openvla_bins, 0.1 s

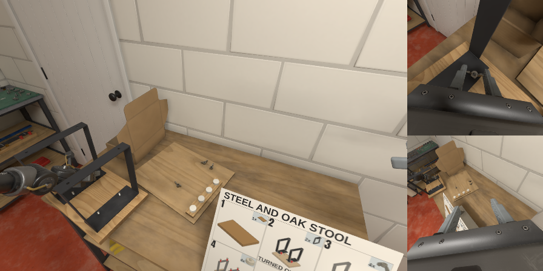R 392 36 378, -47 5 88, 82 -35 45, 70. L -496 170 881, -3 11 99, 100 -2 3, 38. Base. Camera 728, 0 -80 -60

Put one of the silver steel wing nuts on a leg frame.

128 128 128 128 128 128 162 128 129 129 128 128 128 0 128 128 128
